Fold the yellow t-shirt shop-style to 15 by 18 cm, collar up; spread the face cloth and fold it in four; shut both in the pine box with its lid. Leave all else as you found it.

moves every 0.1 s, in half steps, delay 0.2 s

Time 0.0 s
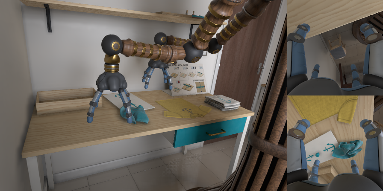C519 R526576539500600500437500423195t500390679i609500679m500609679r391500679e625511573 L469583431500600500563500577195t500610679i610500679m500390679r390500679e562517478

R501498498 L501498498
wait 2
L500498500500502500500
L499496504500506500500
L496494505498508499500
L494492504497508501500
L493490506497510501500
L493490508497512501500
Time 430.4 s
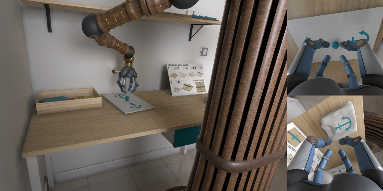C519 R661561594487599494430487430041t500470679i530500679m500530679r471500679e745473527 L477603570500600499405500531056t500538679i538500679m500462679r462500679e439496479

L499538497
L499528497
L499516497
L499508497
hold
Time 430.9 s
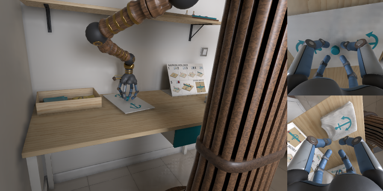C519 R660561594487599494430487430041t500470679i530500679m500530679r471500679e745473527 L477614570500600499405500531056t500538679i538500679m500462679r462500679e443503480

hold
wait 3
L497498497
hold
hold
hold
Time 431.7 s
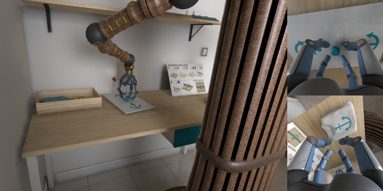C519 R661561594487599494430487430041t500470679i530500679m500530679r471500679e745473527 L477615570500600499405500531056t500538679i538500679m500462679r462500679e443504480

Lt500495500i496500500m500505500r504500500
L499498497501498498500i495500500r505500500
Lt500494500m500505500r505500500
L498500499502498501500t500494500i495500500m500505500r505500500
L500500500t500494500i495500500m500505500r505500500
Lt500494500i495500500m500505500r505500500
Lt500494500i495500500m500506500r505500500
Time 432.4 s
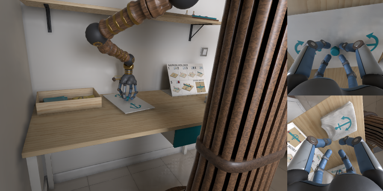C519 R660561594487599494430487430041t500470679i530500679m500530679r471500679e745473527 L477615570500600500404500529044t500531679i533500679m500467679r467500679e443504479

Lt500494500i495500500m500506500r505500500
Lt500499500i495500500m500506500r505500500
Lt500500499i495500500m500506500r506500500
Li500500499m500506500r506500500
Li500500499m500501499r506500499
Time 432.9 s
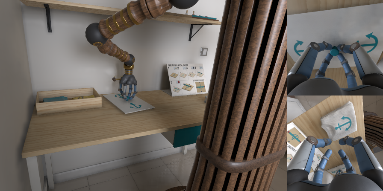C519 R660561594487599494430487430041t500470679i530500679m500530679r471500679e745473527 L477615570500600500404500529028t500524680i526500679m500476679r474500679e443504479

Lt500498499i497500499m500503498r502500499
Lt500489495i483500493m500516492r514500493
Lt500482491i473500486m500526485r523500486
Lt500481489i471500483m500529482r527500483
L499498497t500481489i471500483r527500483
Lt500481489m500529482r527500483
Lt500480489i470500482m500530481r528500482
Lt500480488i469500481r528500481
Lt500479488m501531480r529500481
L499494497t500479487i468500480m501532479r530500480
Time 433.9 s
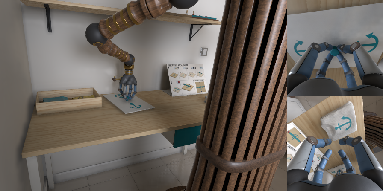C519 R660561594487599494430487430041t500470679i530500679m500530679r471500679e745473527 L477615570500600500404500529024t500523678i524500679m500479679r480500678e443504480

L499490497t500478487i467500479
L500482496t500477486i465501477m501534477r532500478
L500474494t500475484i462501474m501537474r535500475
L502470494e494482504
L502468494
L503468493
